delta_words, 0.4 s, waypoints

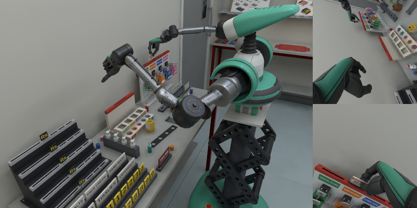R -46 516 1562, -25 96 7, -82 -25 52, 0, tips 15 38 124, 24 52 126, 7 53 125, -10 43 56, -22 41 51. L -242 425 971, -69 72 10, -15 -1 -99, 24, tips 15 -20 124, 15 -74 126, 6 -43 74, -10 -40 66, -21 -39 59. Base. Camera 1675, -2 51 86, 100 3 0

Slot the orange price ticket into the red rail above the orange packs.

R left 1 down 3 tipnear 2 tipright 3t502511496i499494498m499494497r500500500l501499501 L right 0 open 1t500500500i500500499m500499500r500500499l500500500 B500500500
